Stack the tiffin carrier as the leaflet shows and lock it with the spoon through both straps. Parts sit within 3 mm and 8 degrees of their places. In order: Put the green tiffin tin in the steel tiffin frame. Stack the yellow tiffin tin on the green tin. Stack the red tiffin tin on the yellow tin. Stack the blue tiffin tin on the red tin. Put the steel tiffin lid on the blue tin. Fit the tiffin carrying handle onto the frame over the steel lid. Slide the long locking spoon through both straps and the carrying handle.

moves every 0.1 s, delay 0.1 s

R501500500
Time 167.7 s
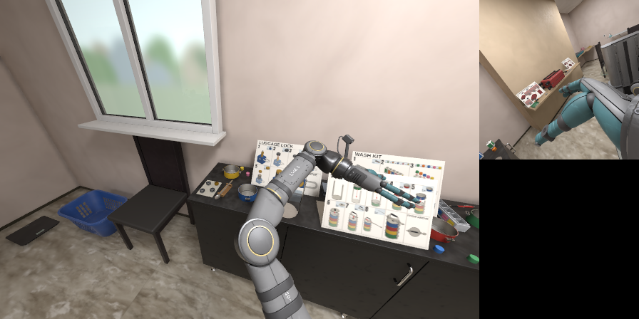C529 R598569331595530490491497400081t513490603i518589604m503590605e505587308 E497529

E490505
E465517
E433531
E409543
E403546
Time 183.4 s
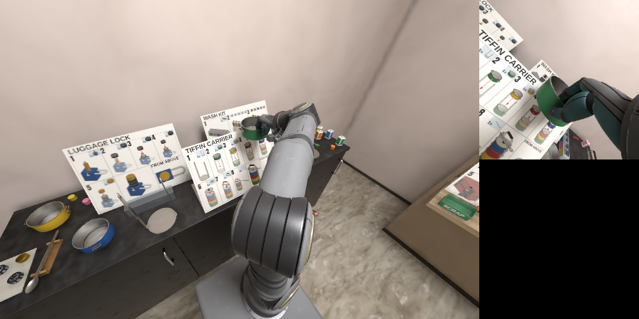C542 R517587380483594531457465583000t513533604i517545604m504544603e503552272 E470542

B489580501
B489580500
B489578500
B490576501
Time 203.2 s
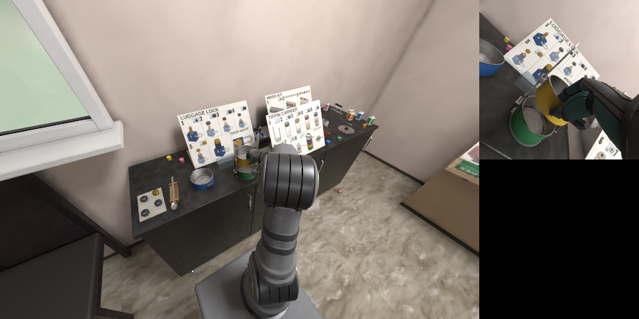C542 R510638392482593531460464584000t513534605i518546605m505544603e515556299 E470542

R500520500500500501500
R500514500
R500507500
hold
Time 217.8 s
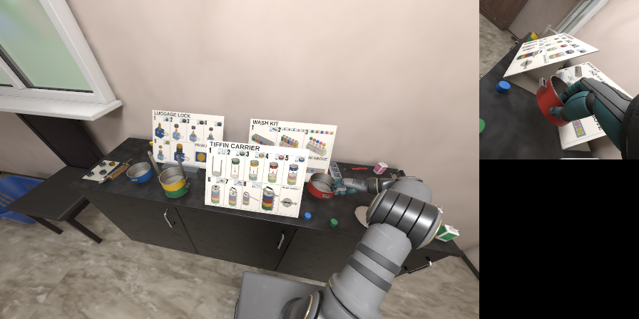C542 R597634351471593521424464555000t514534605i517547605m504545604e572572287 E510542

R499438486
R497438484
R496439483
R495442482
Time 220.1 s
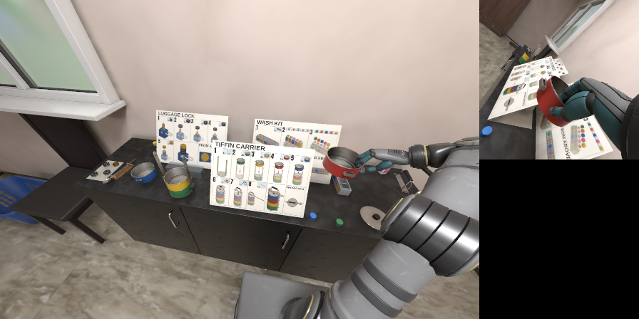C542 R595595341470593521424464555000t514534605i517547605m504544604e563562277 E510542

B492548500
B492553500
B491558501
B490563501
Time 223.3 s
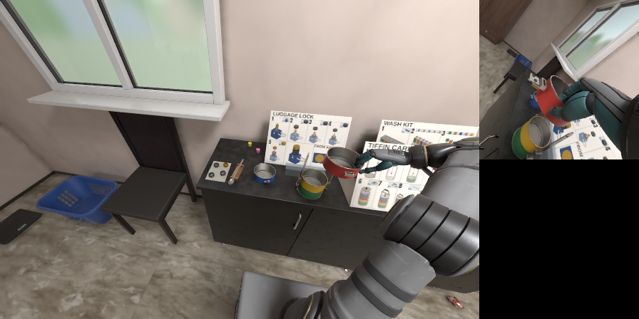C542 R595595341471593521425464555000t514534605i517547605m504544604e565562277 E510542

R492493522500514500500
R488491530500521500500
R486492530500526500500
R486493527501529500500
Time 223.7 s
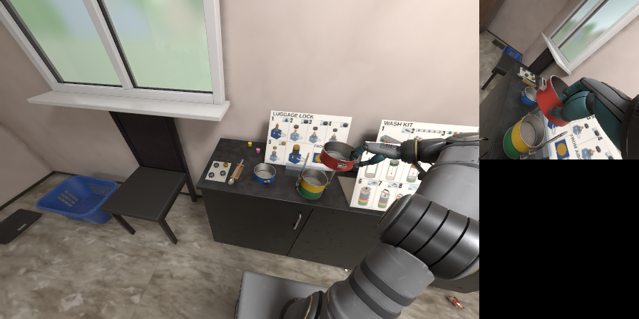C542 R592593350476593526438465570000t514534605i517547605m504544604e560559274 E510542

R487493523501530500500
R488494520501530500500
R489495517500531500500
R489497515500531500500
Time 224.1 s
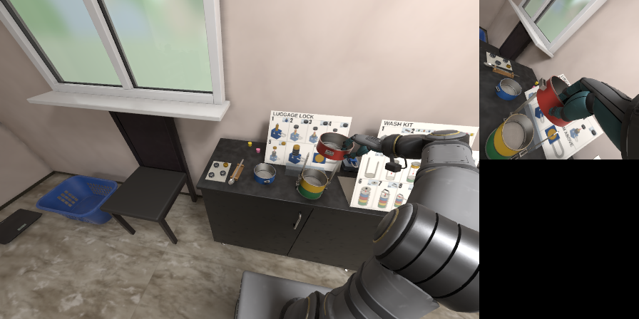C542 R588591358487593533466464587000t514534605i517547605m504544604e550554266 E510542

R489498513500531500500
R489499511500530500500
R489500510500529500500
R489500508500527500500
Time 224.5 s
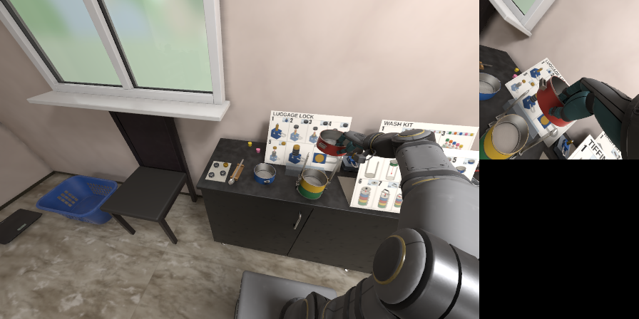C542 R585591362499594535500465594000t514534605i517547605m504544604e544552257 E510542

R489501507500525500500
R490501506500524500500
R490501506501523500500
R490502505501521500500
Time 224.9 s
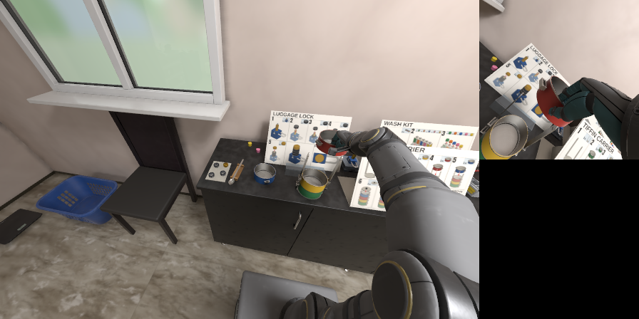C542 R581592364509594534527465590000t514534605i517547605m504544604e540552253 E510542

R490503504500519500500
R490504503500518500500
R490505503500518500500
R489505503500517499500
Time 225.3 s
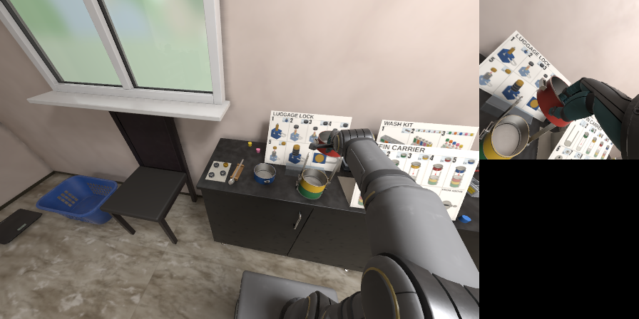C542 R577593365516594531546465582000t514534605i517547605m504544604e537552253 E510542

R490505502500514499500
R493503501501509499500
hold
hold
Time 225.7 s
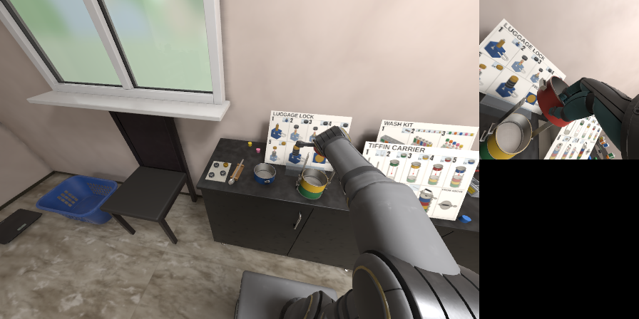C542 R574595366521593529556464575000t514534605i517547605m504544604e536552254 E510542

hold
hold
hold
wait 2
R502499500
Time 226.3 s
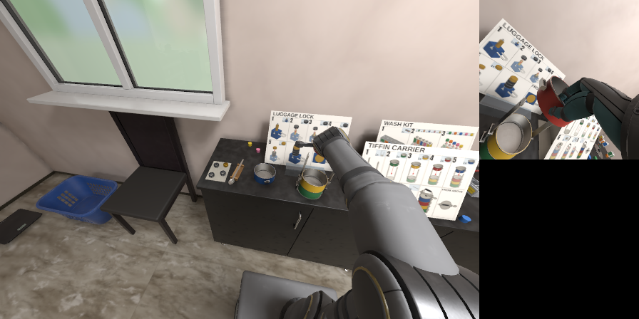C542 R574595366521593529556464575000t514534605i517547605m504544604e536552254 E510542

hold
hold
hold
R501508501500498501500
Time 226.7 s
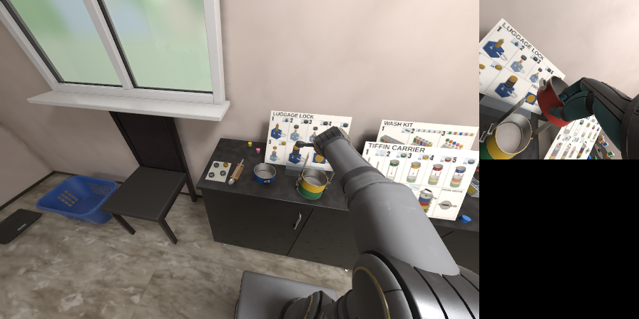C542 R575594366521593529556464575000t514534605i517547605m504544604e536552254 E510542

R501516501501497502500
R501525501501497503500
R501527501501498502500
R501525501
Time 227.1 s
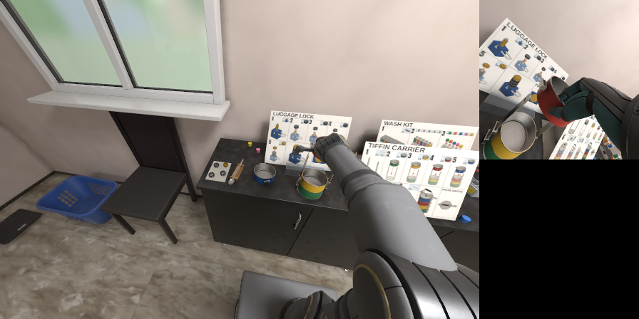C542 R575602366518594531554465576000t514534605i517547605m504544604e537552255 E510542

R501521501
R500517500
R500513500
R500508500
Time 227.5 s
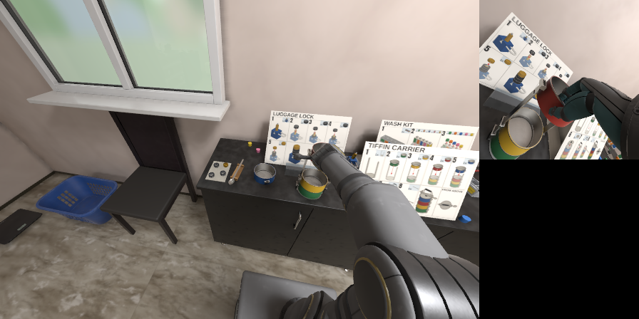C542 R575608366518594531554465576000t514534605i517547605m504544604e538552257 E510542

hold
hold
R501500500
hold
R501502500
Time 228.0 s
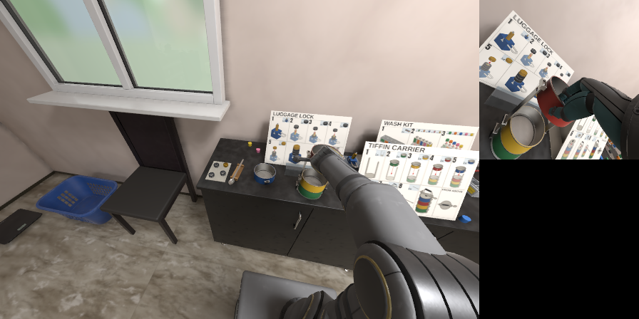C542 R575609366518594531554465576000t514534605i517547605m504544604e538552257 E510542

R501511500
R501523500
R501534500500500499500
R502539500
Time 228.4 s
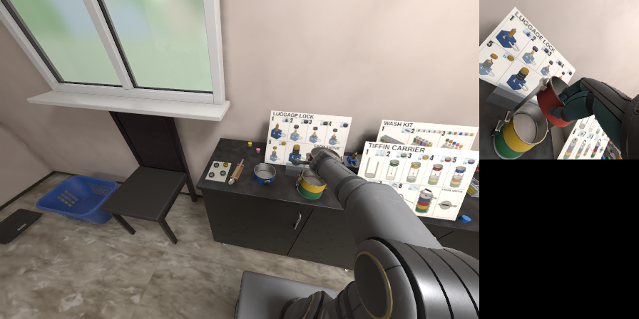C542 R575616366518594530554465576000t514534605i517547605m504544604e540552259 E510542

R501541500
R501540500
R500533500
R500525500500499500500
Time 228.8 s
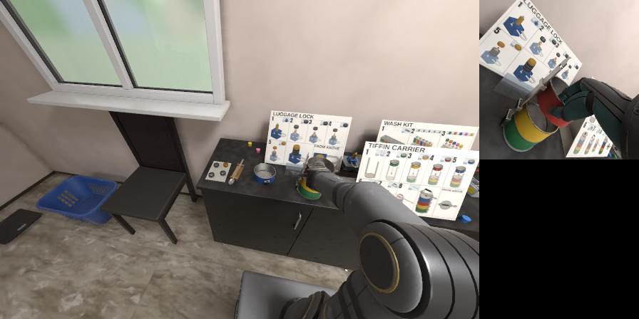C542 R575630366518594530554465577000t514534605i517547605m504544604e545553264 E510542

R500516500
R501511500
R501506500
hold
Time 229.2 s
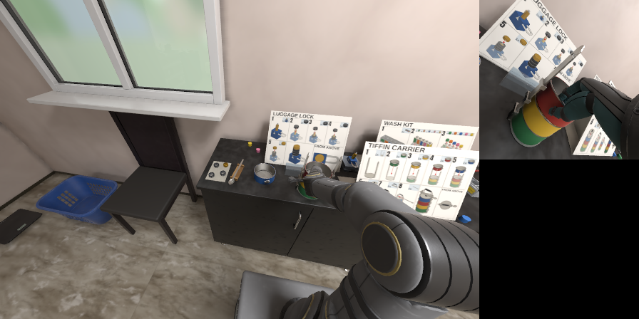C542 R575635366518594530553465577000t514534605i517547605m504544604e547554267 E510542

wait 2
Rt498502499i500495498m500498499
R501499500t499501500i500498500m500499500
Rt500500499i500501500m500501500
Rt500500499i500502500m500501500
Rt500499500i500502500m500502500
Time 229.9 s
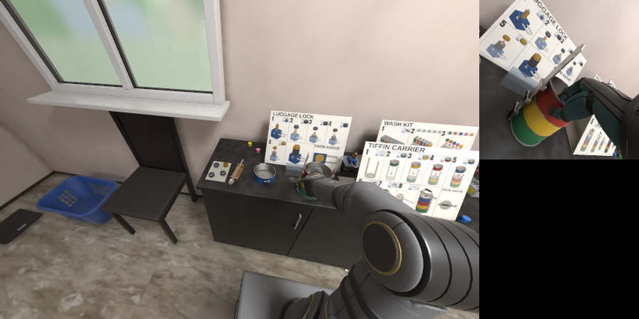C542 R575635366518594530553465577003t514532605i518549606m504546604e547554267 E510542

Rt500498500i500503500m500502500
Rt500493500i500505500m500506500
Rt499490500i500508500m500510501
R500493501
R500480501
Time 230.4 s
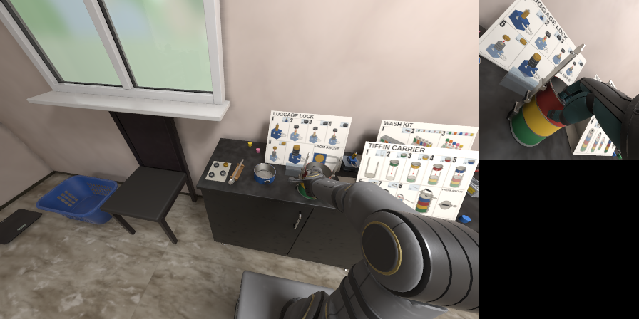C542 R575635366518594530553465577018t513524605i518555606m504554605e547554267 E510542

R496467498500501500500
R488460494500502500500m499501500
R474462494500504500500
R457469498499506500500
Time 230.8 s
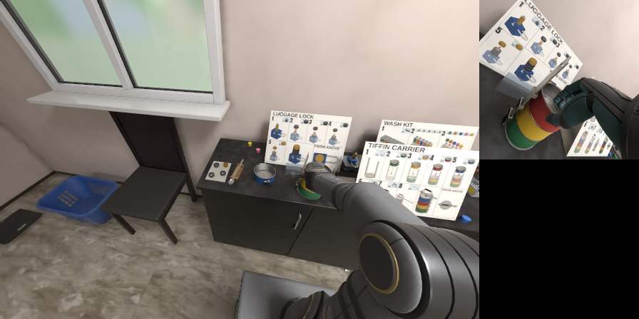C542 R573624365519593530554464576024t513521605i518558606m504557605e540552260 E510542

R445481506498508501500
R438494515498509501500
R439505524498510501500
R442513530499510500500
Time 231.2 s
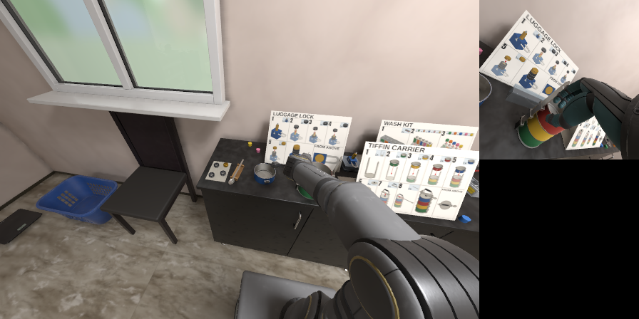C542 R554618367521594527561466571024t513521605i518558606m503557605e541553265 E510542

R445518534499510500500
R448523535500510500500e507533572
R451528535499509500500
R454533535500509500500
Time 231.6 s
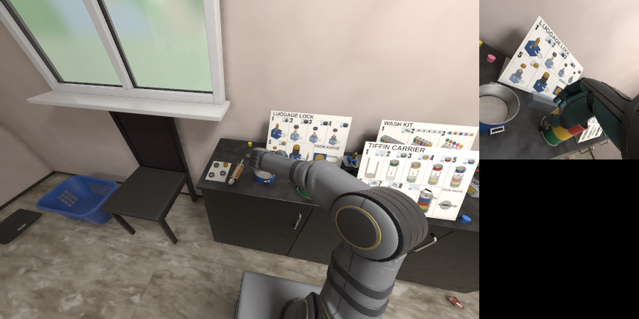C542 R535624379524594523570467564024t513521605i518558606m503557605e545563289 E510542

R458539533499509500500
R464545530500509500500
R474547522500508500500
R486543513
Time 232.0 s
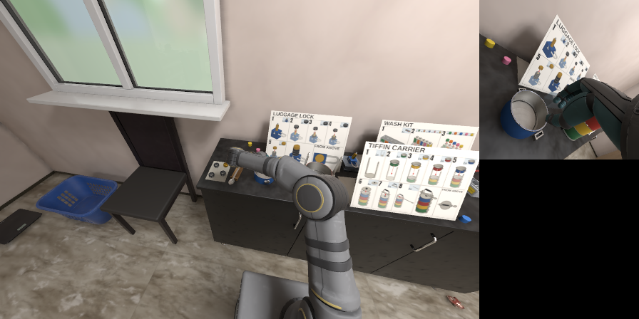C542 R521638390526595519576468556024t513521605i518558606m503557605e535581306 E510542

R496531505
R501517501
hold
hold
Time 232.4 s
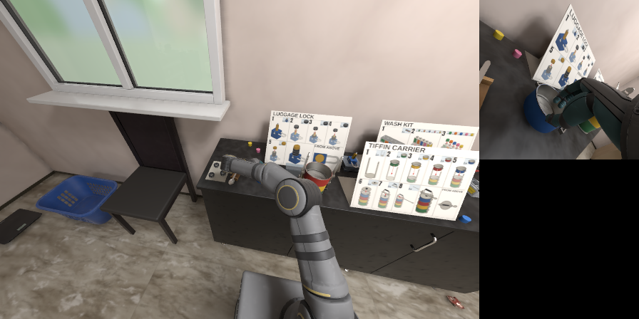C542 R518648392527595518578467553024t513521605i518558606m503557605e532586309 E510542

hold
hold
hold
R501508500t500504500i500496500m500497500
R501517500t500506500i500494500m500495500e501509505
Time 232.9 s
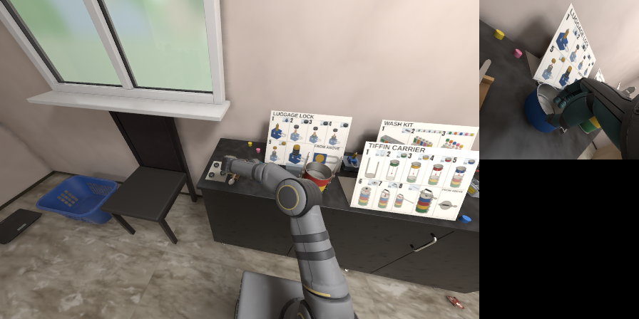C542 R519649392527595519578467554023t513522605i518557606m503557605e533586309 E510542

R501524500e501513507
R501524500t500504499i500496499m500499500
R501519500t500509497i500493498m500497499
R501513500t499500500i500499500m500499500
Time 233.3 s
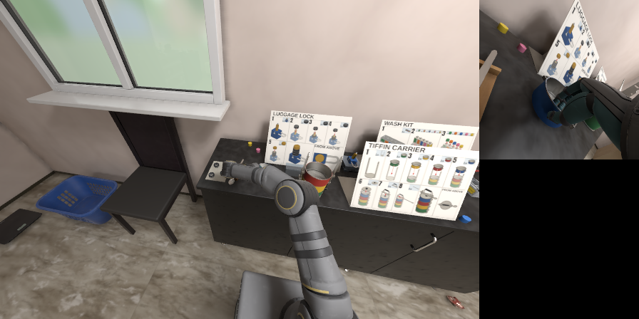C542 R519657392527595519578468554010t513529604i518550605m503553605e533590311 E510542

hold
R501502500t500496501
hold
Ri500501500
hold
